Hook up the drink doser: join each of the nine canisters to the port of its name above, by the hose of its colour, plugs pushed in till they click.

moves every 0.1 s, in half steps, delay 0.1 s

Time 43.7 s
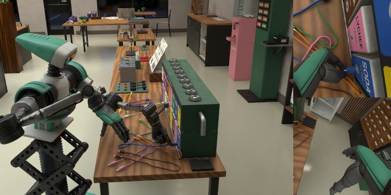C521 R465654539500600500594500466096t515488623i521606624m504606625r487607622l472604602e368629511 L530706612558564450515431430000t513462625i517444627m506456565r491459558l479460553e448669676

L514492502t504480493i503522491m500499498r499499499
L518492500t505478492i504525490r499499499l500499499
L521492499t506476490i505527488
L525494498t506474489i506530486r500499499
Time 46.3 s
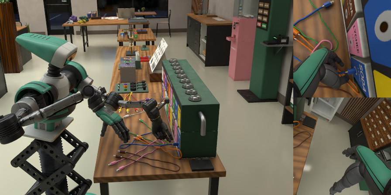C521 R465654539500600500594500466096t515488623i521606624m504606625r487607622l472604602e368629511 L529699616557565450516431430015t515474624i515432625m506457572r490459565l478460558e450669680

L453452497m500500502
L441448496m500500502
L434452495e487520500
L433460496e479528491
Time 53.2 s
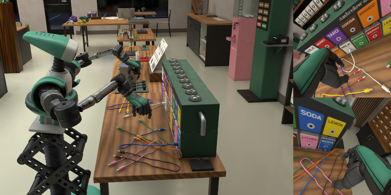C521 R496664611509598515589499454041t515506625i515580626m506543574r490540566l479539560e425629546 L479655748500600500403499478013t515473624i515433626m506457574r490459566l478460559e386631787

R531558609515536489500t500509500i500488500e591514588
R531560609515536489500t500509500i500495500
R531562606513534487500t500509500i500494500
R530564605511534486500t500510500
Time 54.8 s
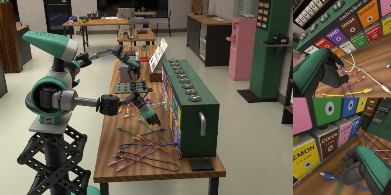C521 R515703668544588517541497409013t515527624i516566625m506543574r490540566l478539560e452646607 L479655748500600500403499478013t515473624i515433626m506457574r490459566l478460559e386631787

R522530533
R522548539
R517552530
R508546515500500500500
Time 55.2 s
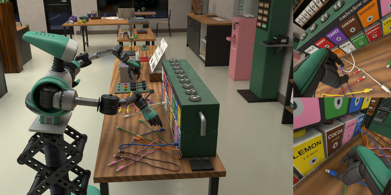C521 R519710674544588517541496409013t515527624i516566625m506543574r490540566l478539560e451650617 L479655748499600500403499478013t515473624i515433626m506457574r490459566l478460559e386631787

R503532505
R500524500
R500518500
R500510500
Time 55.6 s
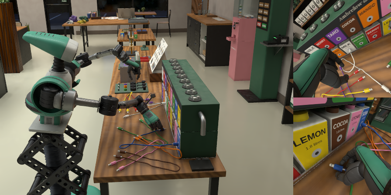C521 R519716675544588516541496409013t515527624i516566625m506543574r490540566l478539560e449652619 L479655748500600500403499478013t515473624i515433626m506457574r490459566l478460559e386631787

hold
hold
Rt499503500i500496500
R501506498
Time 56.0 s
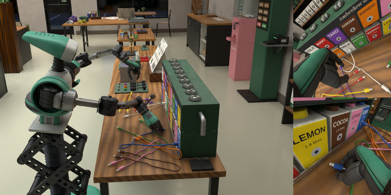C521 R519717676544588517541497409011t516529624i516565625m506543574r490540566l478539560e449652619 L478655748500600500403500478013t515473624i515433626m506457574r490459566l478460559e386631787

hold
Rt499503500i500496500
Ri500496500
Ri500496500
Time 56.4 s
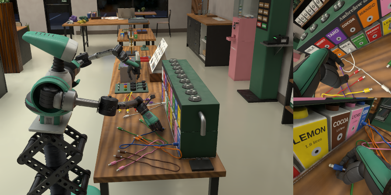C521 R519717676544588517541497409006t516531624i516561625m506543574r490540566l478539560e449652619 L478655748500600500403500478013t515473624i515433626m506457574r490459566l478460559e386631787

Rt499499500i500499500
Rt500510497i502489496m500500499r500500499l501500499
Rt501521493i504478491m500500497r500500497l501500497
Rt502530488i505472486
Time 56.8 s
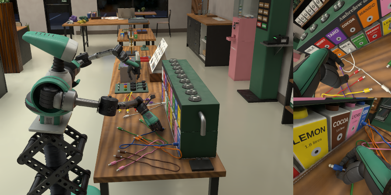C521 R519717676544588517541497409005t517532624i516558625m506543573r490540565l479539559e449652619 L478655748500600500403499478013t515473624i515433626m506457574r490459566l478460559e386631787

Ri505474487m500500497r500500497
Ri505474487m500500497r500500497l500500498
Rm500500497l501500498
Rm500500497r500500497l501501498
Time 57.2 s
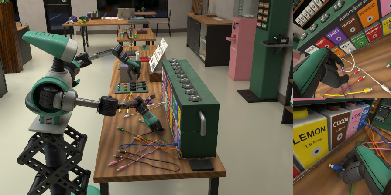C521 R519717676544588517541497409003t517532624i516558625m506544569r490540561l479539555e449652619 L478655748500600500403500478013t515473624i515433626m506457574r490459566l478460559e386631787

Rm500500497r500500497l500501498
hold
Rm500500497r500501497l500500498
hold
Rm500500497l500501498
R500500497
R495480503m500501498r499501499
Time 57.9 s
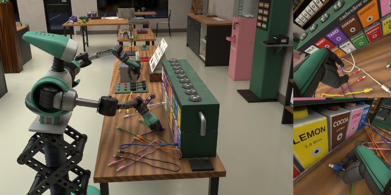C521 R519717676544588517541497409004t517533624i516558625m506544564r491541557l479541552e449652619 L478655748500600500403499478013t515473624i515433626m506457574r490459566l478460559e386631787

R485456511
R463438532502504501500t501522492i504480492m500501499r499501499l500501499
R438436550504506501500t500514496i502488496m500501499r500501499
R422440563504508501500t501516495i501486495
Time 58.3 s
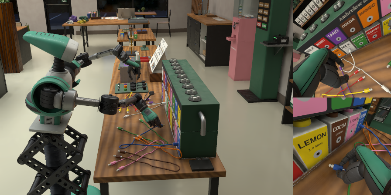C521 R515708680544588517540498408004t516533624i521558625m506545563r490542556l478542551e450648620 L479655748499600500403499478013t515473624i515433626m506457574r490459566l478460559e386631787

R418444564504508501500t503518494i497482492r500501499
R414448563504508501500t505521492i501478490r500501500
R410448558507510501500t506524490i504476489
R406446547509512502500t506527489i502473487e491480536
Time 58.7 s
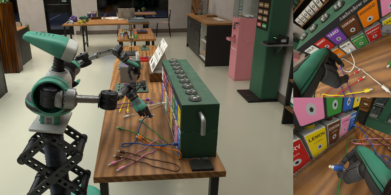C521 R498697693545588517535501406003t514534623i524557625m506546562r490543556l478542551e449645628 L479655748499600500403499478013t515473624i515433626m506457574r490459566l478460559e386631787

R410442530509516502500t508527488i495473485e495468525
R432440485510518500500t511527488i502472485e511444486
R460442438512518502500i504473486e524430442
R497450404512518502500e528434409
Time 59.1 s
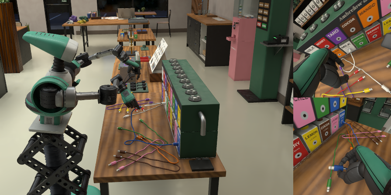C521 R482685695547586518525507403004t515533624i516558625m506546562r490543556l478542551e450635626 L479655748499600499403499478013t515473624i515433626m506457574r490459566l478460559e386631787

R520460392509514502500e522434396
R535468389507512501500e511424400
R544468391507512501500t501528488i505473487e498416402
R548472395504512501500e486414408
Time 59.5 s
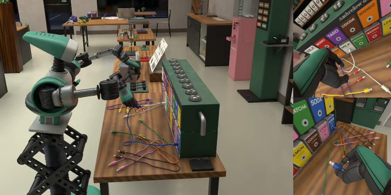C521 R486677674549585520516514402004t521534623i516558625m506546562r490543556l478542551e453620606 L479655748499600499403499478013t515473624i515433626m506457574r490459566l478460559e386631787

R551474394504510501500e479424415
R557476397504508501500e477450416
R560478399504508501500t498524490i504476489e480478418
R566482402504508501500t497516494i502483493e482496428
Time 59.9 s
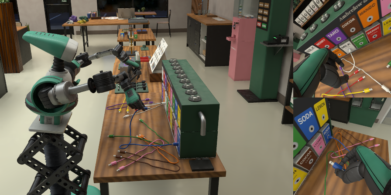C521 R497672653550584520509518402004t521534624i517558625m506546562r490543556l478542551e448610589 L479655748500600499403499478013t515473624i515433626m506457574r490459566l478460559e386631787

R573480409504508498500t496511497i501488496
R581490421
R588490441t499515495i503485494
R582496470500502500500t500514496i502486495
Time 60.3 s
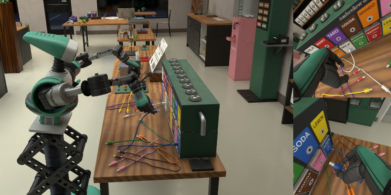C521 R514669634551584520505520402005t517533624i516559625m506546562r490543556l478542551e446611580 L479654748500600500403500478013t515473624i515433626m506457574r490459566l478460559e386631787

R569498495t501517494i503483493
R542498509t501520493i503480492
Rt502523491i504477490
Rt502521492i504479491
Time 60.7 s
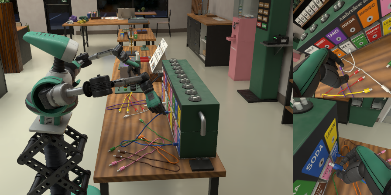C521 R524669634551584520505520402005t517533624i516559625m506546562r490543556l478542551e448612584 L479655748499600500403499478013t515473624i515433626m506457574r490459566l478460559e387631787

Rt500513496i502487496
Rt500512496
hold
Rt502512496
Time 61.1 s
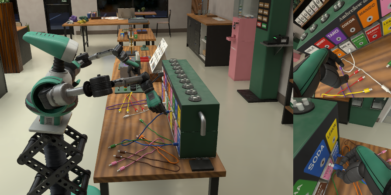C521 R524669634551584520505520402005t516533624i516560626m506546562r490543556l478542551e448612584 L479655748500600500403499478013t515473624i515433626m506457574r490459566l478460559e387631787

R500500500
R504502501
R513506500
R520508501
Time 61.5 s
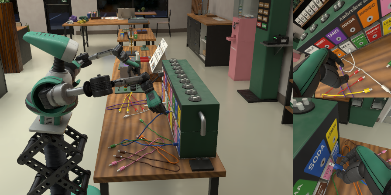C521 R524670634551584520505520402005t517533624i516560626m506546562r490543556l478542551e448613584 L479655748500600500403499478013t515473624i515433626m506457574r490459566l478460559e387631787

R523506501
R522502502
R516500503
R512498502t500511497i502486495
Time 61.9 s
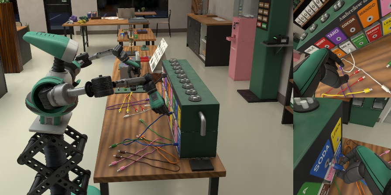C521 R529671634551584520505520402005t517533624i516560626m506546562r490543556l478542551e449614587 L479655748499600500403499478013t515473624i515433626m506457574r490459566l478460559e387631787

R510498500
R507500501
hold
hold
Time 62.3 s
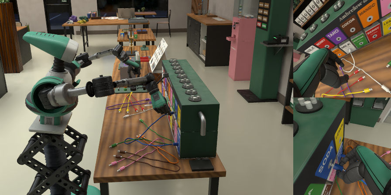C521 R531671634551584520505520402005t516533624i516559626m506546562r490543556l478542551e450615588 L479655748500600500403499478013t515473624i515433626m506457574r490459566l478460559e387631787

R500498500t501514495i502485494
Rt501512496i502487495
Rt501513496i502486495
R501496498
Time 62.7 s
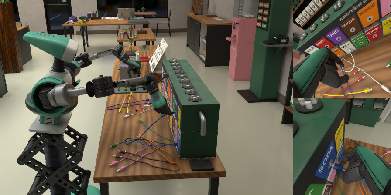C521 R531671634551584520505520402005t516533624i516559625m506546562r490543556l478542551e449615588 L479655748500600500403499478013t515473624i515433626m506457574r490459566l478460559e387631787

R500494497500498500500t501515495i503483494
R501492496500496500500t502519493i504480491
R501490496t503522492i505476490
R504490498t503525490i505474488
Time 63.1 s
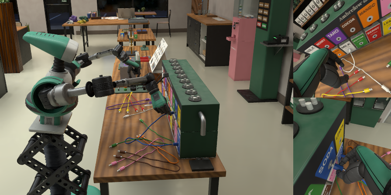C521 R531670634550584521506520402004t516533624i516559625m506546562r490543556l478542551e449614587 L479655748500600500403499478013t515473624i515433626m506457574r490459566l478460559e387631787

R508490499t504529488i506471486
R510492500500502500500t505532485i507469483
R512492502500508500500t505531485
R515496504500512500500i507468483
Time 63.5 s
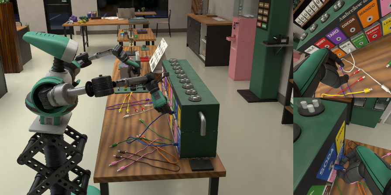C521 R531669634550584520505520402003t515534624i516559625m506546562r490543556l478542551e449614588 L478654748500600500403500478013t515473624i515433626m506457574r490459566l478460559e387631787

R516498506500512500500t507530486
R515498504500508500500
R510500503
hold
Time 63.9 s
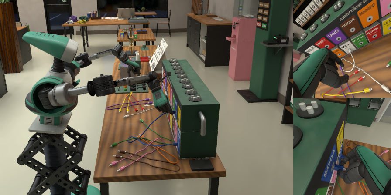C521 R533669634550585516498520402003t513535623i516560625m506546562r490543556l478542551e450615592 L478655748500600500403500478013t515473624i515433626m506457574r490459566l478460559e387631787

hold
R504500501t505517494i504481492
R500500500500500500500t500502500i500498500
R500500500500502497500t500499500i500501500
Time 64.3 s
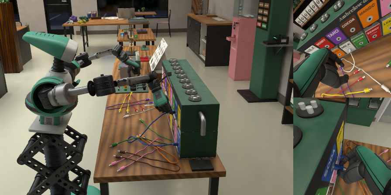C521 R533669634551585516498520402004t514534623i517560626m506546562r490543556l478542551e450615592 L478654748500600500403500478013t515473624i515433626m506457574r490459566l478460559e386631787

R500500500499504494500t500498500i499501500
R496502502499506494500t500498499i499501499
R490502500499506494500t500498500i499502500
R477504499t500498500
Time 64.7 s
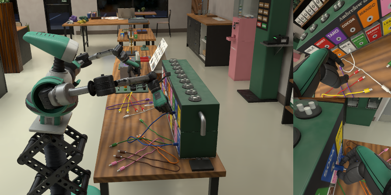C521 R532669634554583514496520402008t513532623i515563625m506546562r490543556l478542551e450615592 L479655748499600500403499478013t515473624i515433626m506457574r490459566l478460559e387631787

R468506497i500502500
R476504498t501499500m500501503r500498504l500498503
Rt501499501m500499505r500499503l501497505
R498500499t502499501m500498508r500498507l500499503
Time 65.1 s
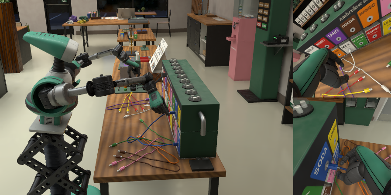C521 R528670634555582514495520402011t514530624i515565626m506546564r490542559l478540553e450614589 L479655748500600500403499478013t515473624i515433626m506457574r490459566l478460559e387631787

Rt501501501i500497500m500498510r500499508l501499506
Rt501505500i500495500
R500498500i500494500
Rt500505500i500494500
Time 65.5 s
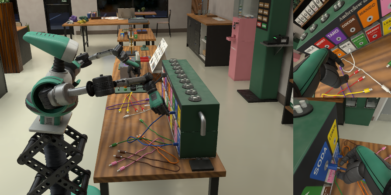C521 R528670634555583514495519402005t515533624i515561626m506544574r490541566l479539559e450614589 L479655748500600500403499478013t515473624i515433626m506457574r490459566l478460559e387631787

Rt500504500i501494500
Rt500504500i501494500
Rt500504500i501494500
Rt501505499i501493498r500500499
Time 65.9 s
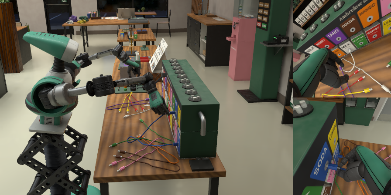C521 R528670634555583514495519402000t515536625i516556627m506544574r490541566l479539559e450614589 L479655748500600500403499478013t515473624i515433626m506457574r490459566l478460559e387631787

Rt502516494i503483493m500500497r500500497l500500498
Rt503526490i505474488
Rt503528488i505472486m500500497r500500497l501500497
Ri505472487m500500497r500500497
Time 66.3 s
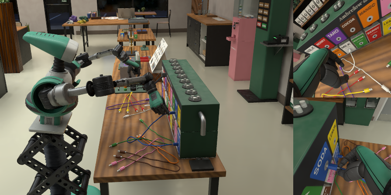C521 R528670634555583514495519402000t515538624i516555626m506544571r490541564l479539557e450614589 L479655748500600500403499478013t515473624i515433626m506457574r490459566l478460559e387631787

Rm500500497r500500497l501501498
Rm500500497r500500497l500500498
Rm500500497r500500497l500500498
R504500501
